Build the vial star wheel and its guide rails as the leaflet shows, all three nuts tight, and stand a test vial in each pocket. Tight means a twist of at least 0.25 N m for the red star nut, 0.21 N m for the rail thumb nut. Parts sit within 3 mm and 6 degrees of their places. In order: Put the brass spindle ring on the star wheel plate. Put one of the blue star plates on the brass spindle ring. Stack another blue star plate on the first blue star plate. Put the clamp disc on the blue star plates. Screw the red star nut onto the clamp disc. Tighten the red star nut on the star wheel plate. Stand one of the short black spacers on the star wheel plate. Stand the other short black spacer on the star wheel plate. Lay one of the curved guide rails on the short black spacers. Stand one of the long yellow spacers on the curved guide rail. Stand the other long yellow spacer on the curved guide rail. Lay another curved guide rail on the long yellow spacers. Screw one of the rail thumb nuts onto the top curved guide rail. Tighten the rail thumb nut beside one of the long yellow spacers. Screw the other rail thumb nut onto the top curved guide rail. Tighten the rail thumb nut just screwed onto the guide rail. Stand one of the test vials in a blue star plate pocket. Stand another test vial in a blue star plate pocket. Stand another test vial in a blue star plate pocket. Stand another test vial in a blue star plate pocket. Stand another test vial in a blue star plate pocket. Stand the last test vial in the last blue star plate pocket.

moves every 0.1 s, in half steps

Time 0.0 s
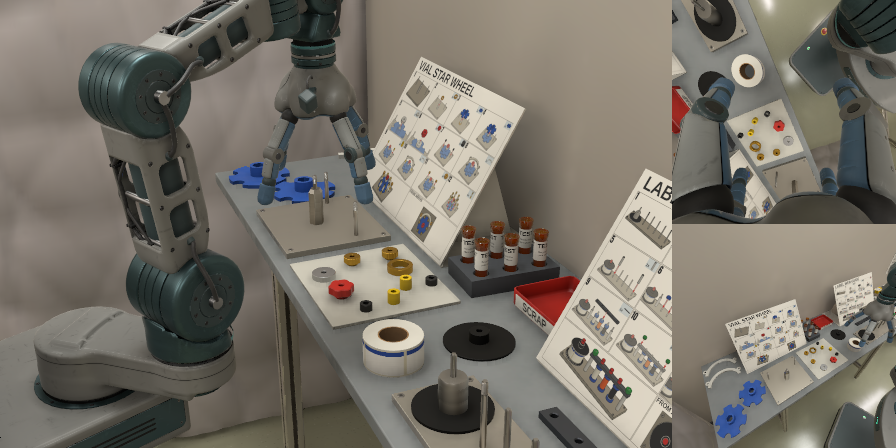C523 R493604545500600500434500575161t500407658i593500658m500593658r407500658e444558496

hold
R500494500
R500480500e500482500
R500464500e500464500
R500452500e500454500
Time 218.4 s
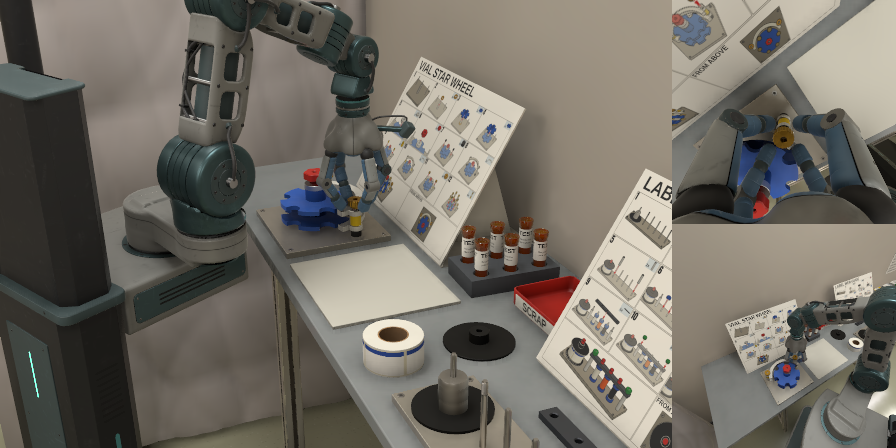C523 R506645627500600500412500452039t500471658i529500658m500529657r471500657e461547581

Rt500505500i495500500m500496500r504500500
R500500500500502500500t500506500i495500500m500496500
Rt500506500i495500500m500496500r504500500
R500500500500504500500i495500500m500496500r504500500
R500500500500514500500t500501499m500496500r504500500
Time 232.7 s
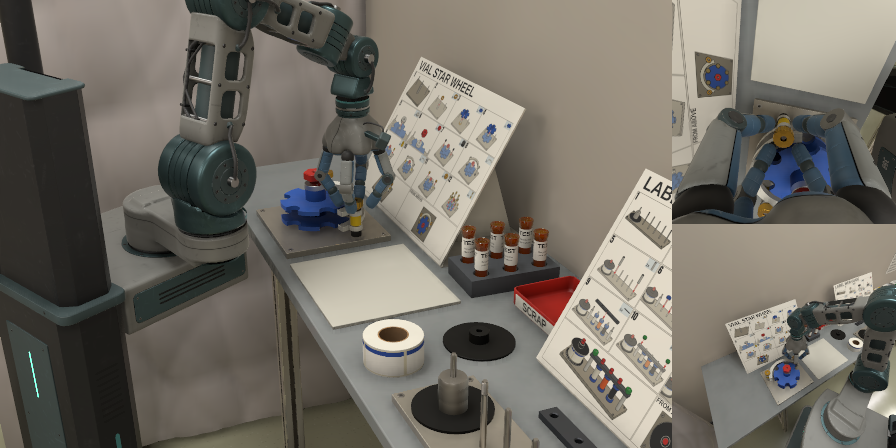C523 R506646627500600500401500514039t500471657i529500658m500529657r471500657e461546581

R500500500500380500500
R500500500500388500500
R500500500500428500500
hold
hold
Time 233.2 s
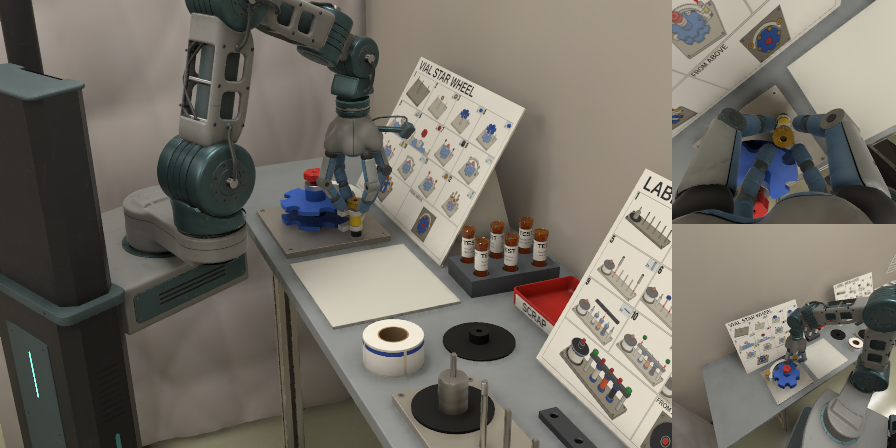C523 R506646627500600500413500452039t500471657i529500658m500529657r471500657e461547581

hold
R502500502500500500500
hold
R500500500
Rt500504500i495500500m500495500r505500500
hold
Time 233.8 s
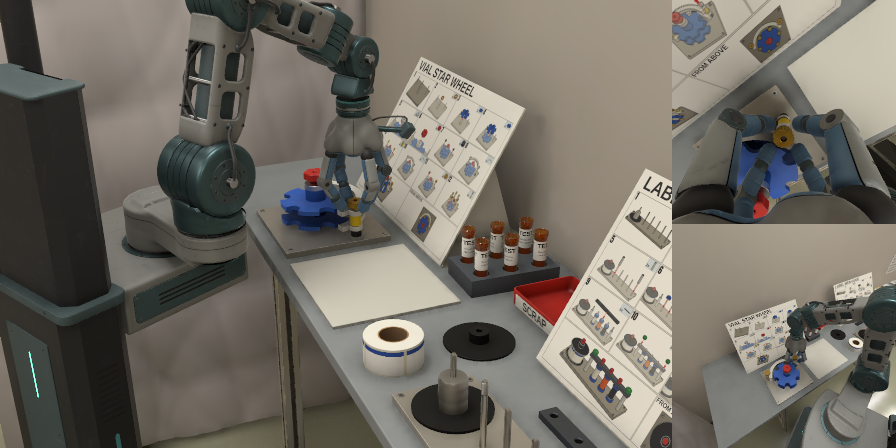C523 R506646627500600500413500452038t500471657i528500658m500528657r472500657e461547581

R500500500500502500500t500504500i495500500m500495500r505500500
R500500500500504500500t500504500i495500500m500495500r505500500
R500500500500512500500t500504500i496500500m500496500r504500500
R500500500500524500500t500504500
R500500500500552500500t500501499i495500498m500496498r505500498
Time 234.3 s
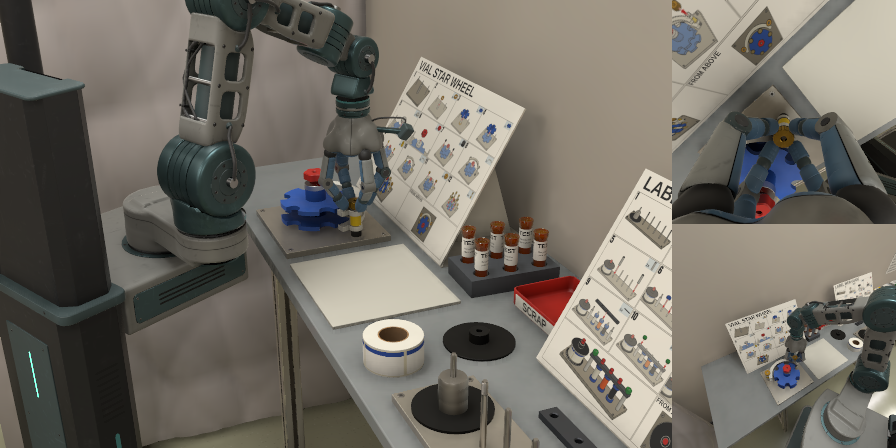C523 R506646627500600500408500460027t500477657i522500658m500523658r477500658e461547581

R500500500500586500500t500504497i490500495m500490495r510500495
R500500500500610500500t500507496i486500493m500487493r514500493
R502500500500618500500
R502498500500620500500e494506501
R502498500500620500500
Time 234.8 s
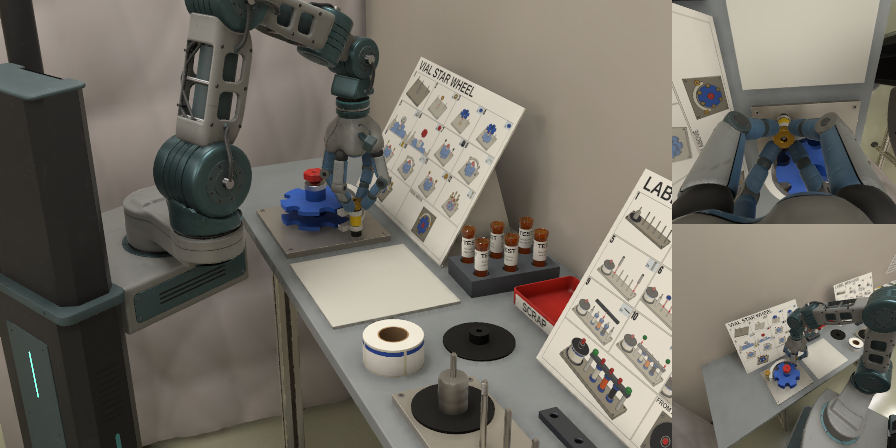C523 R506646627500600500419500558024t500478656i521500657m500521657r478500657e461547581

R500498500500620498500r512500494
R502498500500618500500
R502498500500618500500
R502498500500620500500
R502498500500620500500
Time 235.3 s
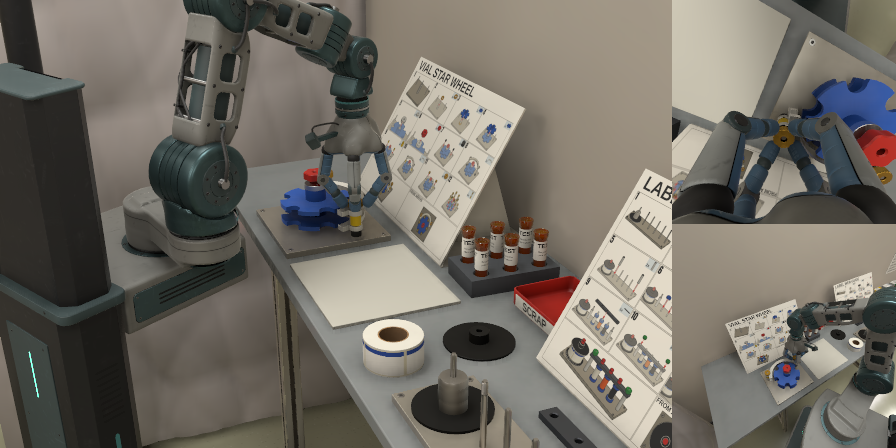C523 R506646627500600500501500600024t500478656i521500657m500521657r478500657e461547582

R502498500500620500500e496506500
R500498498500620500500
R500498498500620500500
R502498500500618500500
R500498498500618500500
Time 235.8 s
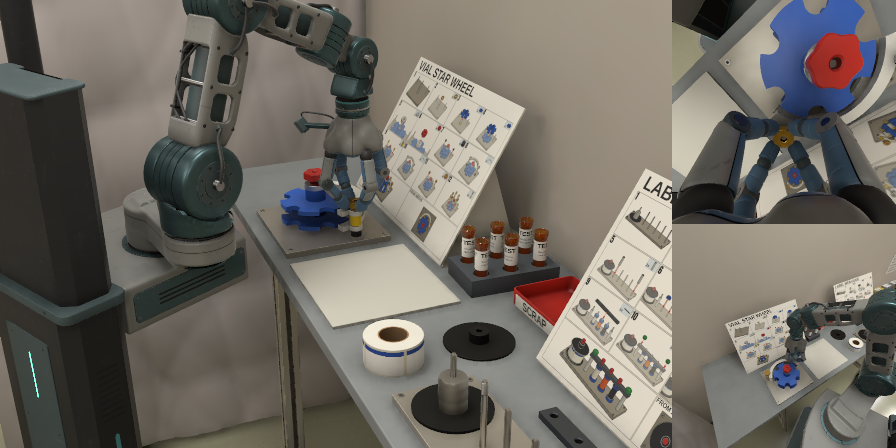C523 R506646627500600499593500537024t500478656i521500657m500521657r479500657e460548582

R500498498502620500500e494506499
R500498498502620500500
R500496498500620500500
R500498500500618500500
R500498500500618500500
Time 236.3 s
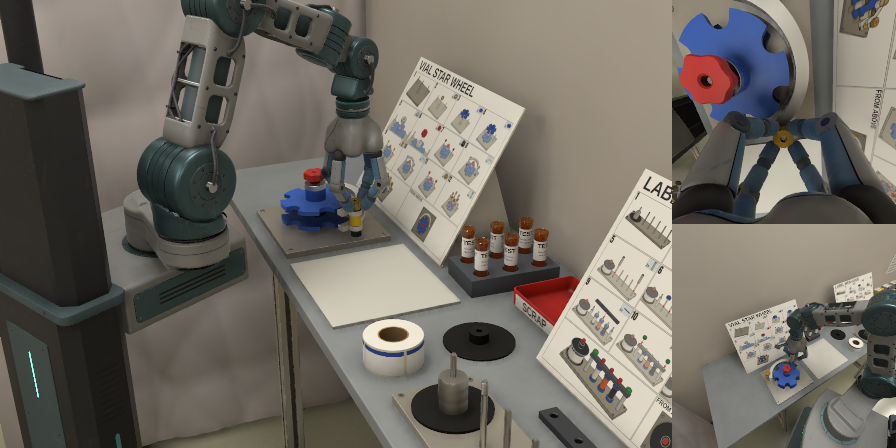C523 R506646627500600500583500444024t500478656i521500657m500521656r478500657e459549582

R500496500500620500500e494506501
R500498500500620500500
R500496500500618500500
R500498500500618500500
R500498500500620500500e492506499
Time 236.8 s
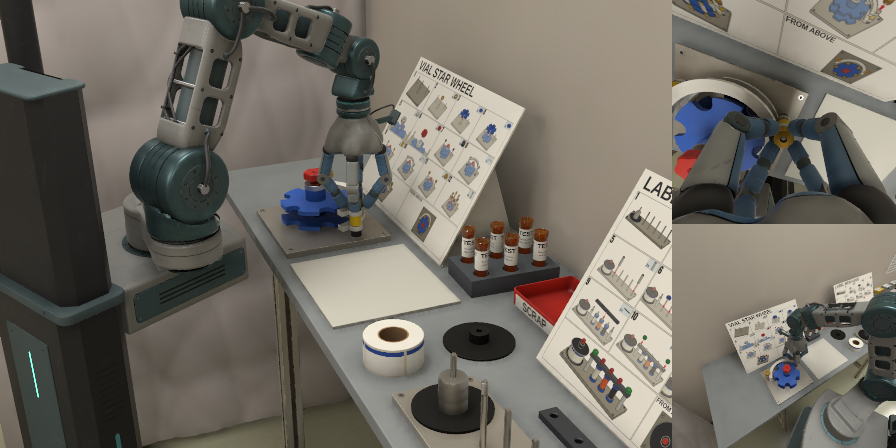C523 R506646627500600500480500402024t500478656i521500657m500521657r478500657e459550582

R500496500500594498500
R500496500500548498500
hold
Rt500504498i489500495m500491496r511500495
hold
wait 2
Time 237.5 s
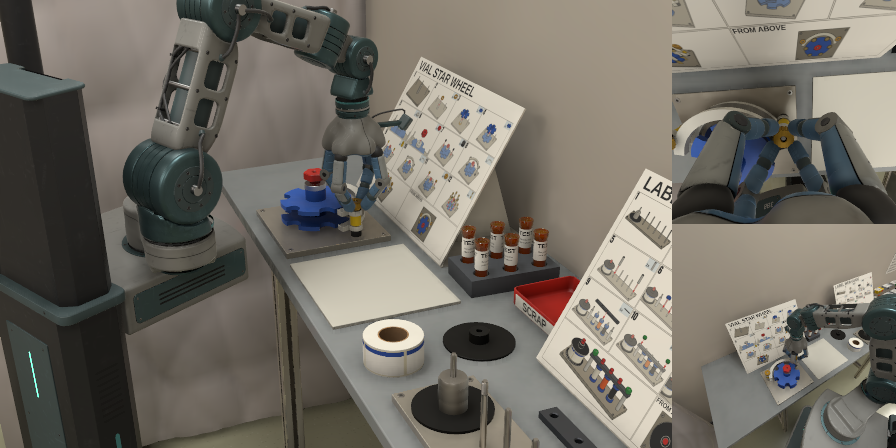C523 R506646627500600500450500413025t500478656i521500657m500521657r478500657e458550582

Rt500502499i495500498m500495498r505500498
R500498500500496500500t500500501i499500500m500500499r499500500
R500498500500486500500t500498500i502500500m500502500r498500500
R500498500500472500500t500496500i504500500m500504500r496500500
R500498500500436502500
R500500500500402502500t500498500i504500500m500504500r497500500
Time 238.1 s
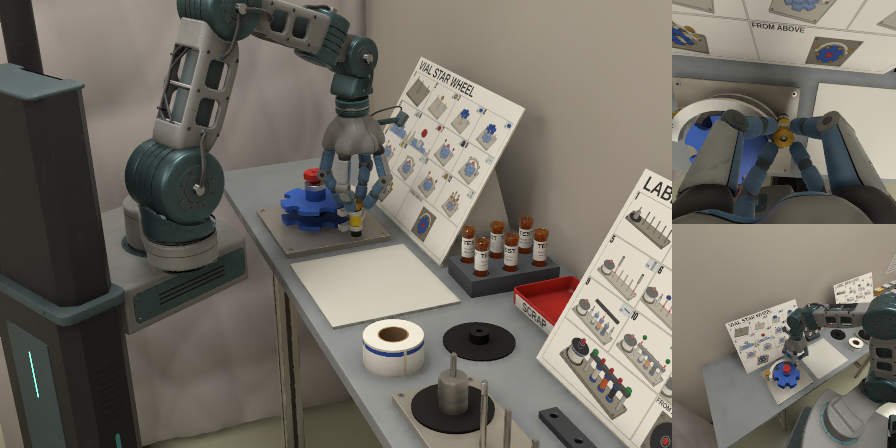C523 R506646627500600500472500404032t500474656i524500657m500525657r474500657e458550582

R500500500500384500500t500498500i504500500m500503500r497500500
R498500500500380500500t500498501i504500500m500503500
R498500500500380500500e500500500
R500500500500380500500r499500500
R500500498500380500500t500499500
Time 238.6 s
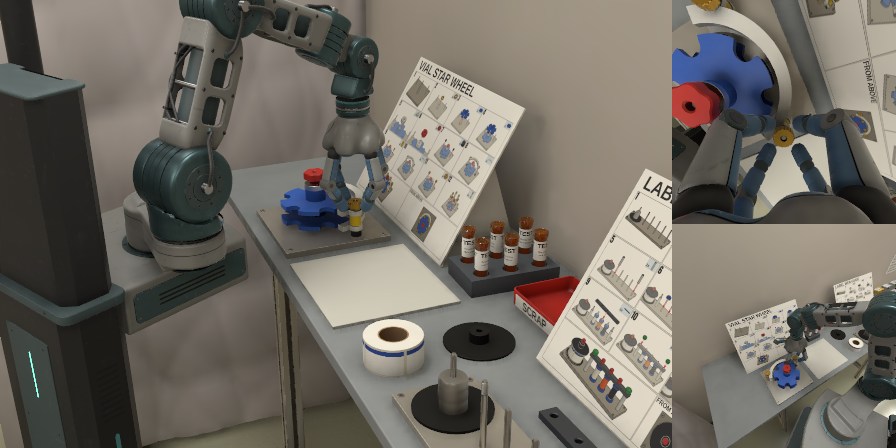C523 R506646627500600500571500429038t500472657i529500657m500528657r472500657e459549582

R500500500500380500500
R502500500500380500500
R500500500500380500500
R500500500498380500500
R500500500498380500500e498502502
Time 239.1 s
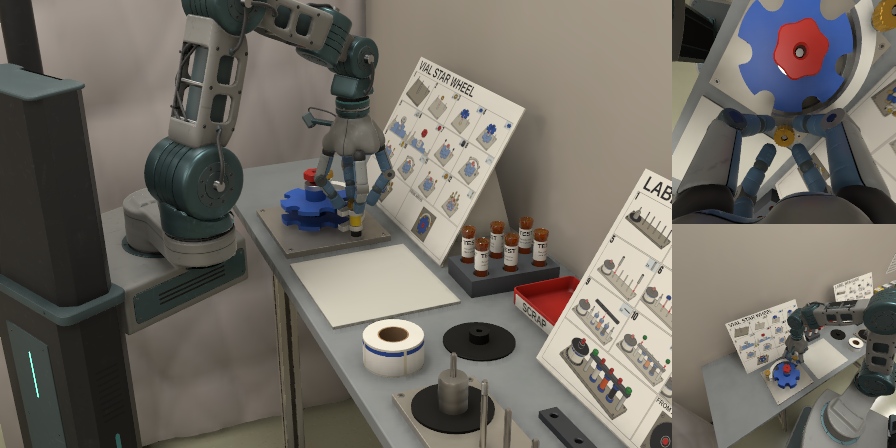C523 R506646627500600500596500529039t500471657i529500657m500529657r471500657e460548581

R500500500500380500500
R498500500500380500500
R500500502500380500500
R502500502500380500500
R500500500500382500500
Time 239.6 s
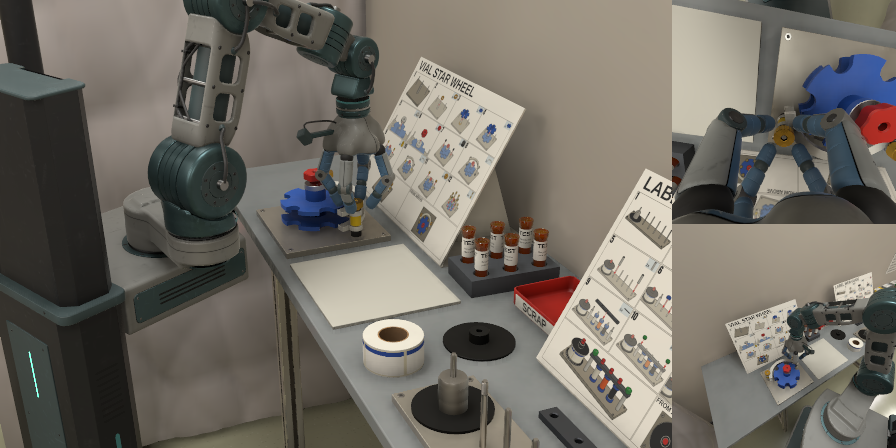C523 R506646627500600500519500598039t500471657i529500657m500529657r471500657e461547581

R500500500500382500500
R500500500500380500500
R498498500500380498500
R498500500500380498500e496502500
R500500500500380500500
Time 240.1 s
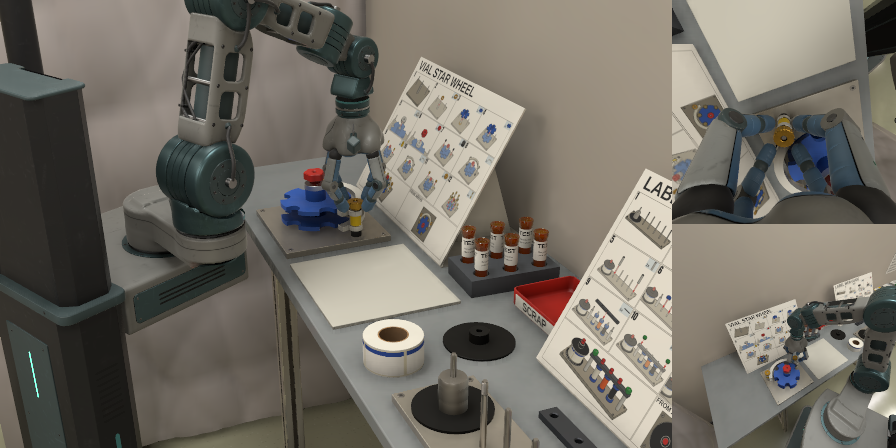C523 R506646627500600500422500563039t500471657i529500657m500529657r471500657e461547581

R500500498500380500500
R502500500500380498500
R500500502500380498500
R498500500500388500500
R500500500500428500500
